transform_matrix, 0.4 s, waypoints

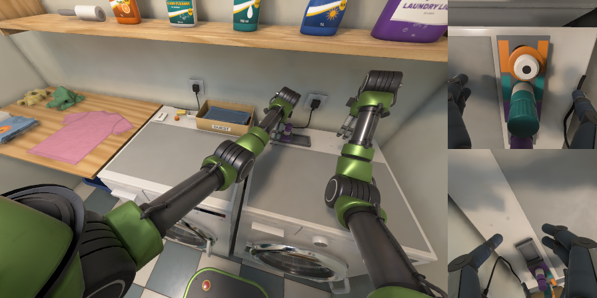R 758 -325 139, 0 0 -100, -92 38 0, 64, tips 0 -41 145, 12 40 146, -12 39 146. L 797 -66 34, 0 0 -100, 100 -8 0, 126, tips 0 88 137, 12 -88 137, -12 -88 137. Base. Camera 113 20 583, 66 19 -73, 27 -96 0
right matrix: -0.383 -0.924 0.000 0.758 -0.924 0.383 -0.003 -0.325 0.003 -0.001 -1.000 0.139; gripper: 0.064; thumb: 0.000 -0.041 0.145; index: 0.012 0.040 0.146; middle: -0.012 0.039 0.146
left matrix: 0.080 0.997 0.002 0.797 0.997 -0.080 0.005 -0.066 0.005 0.002 -1.000 0.034; gripper: 0.126; thumb: 0.000 0.088 0.137; index: 0.012 -0.088 0.137; middle: -0.012 -0.088 0.137
base: 0.000 0.000 0.000

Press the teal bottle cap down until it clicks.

right matrix: -0.383 -0.924 0.000 0.758 -0.924 0.383 -0.003 -0.325 0.003 -0.001 -1.000 0.138; index: 0.012 0.039 0.146; middle: -0.012 0.040 0.146
left matrix: 0.080 0.997 0.002 0.797 0.997 -0.080 0.005 -0.066 0.005 0.002 -1.000 0.048; thumb: 0.000 0.076 0.145; index: 0.012 -0.075 0.146; middle: -0.012 -0.076 0.146
